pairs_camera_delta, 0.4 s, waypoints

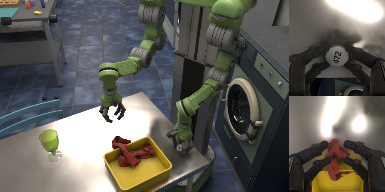R -149 100 1284, 1 79 61, 88 -30 37, 27, tips 18 -22 146, 18 21 146, -18 21 146, -18 -20 146. L 180 251 1308, 1 79 61, -45 -54 71, 28, tips 19 22 146, 18 -22 145, -18 -22 146, -18 22 146. Base. Camera 1016, 0 -79 -61

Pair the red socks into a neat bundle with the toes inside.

R: position x=+0 y=+0 z=+0 rotation rx=-0.1 ry=-0.1 rz=+0.1 grip=+3 thumb thumb_x=+0 thumb_y=-1 thumb_z=+0 index index_x=+0 index_y=+3 index_z=+1 middle middle_x=+0 middle_y=+1 middle_z=+0 ring ring_x=+0 ring_y=-3 ring_z=+1 | L: position x=+0 y=+0 z=+0 rotation rx=-0.1 ry=+0.0 rz=+0.1 grip=+6 thumb thumb_x=+0 thumb_y=+3 thumb_z=+0 index index_x=+0 index_y=-3 index_z=+0 middle middle_x=+0 middle_y=-3 middle_z=+0 ring ring_x=+0 ring_y=+3 ring_z=+0 | base forward=+0 left=+0 turn_left=+0.0
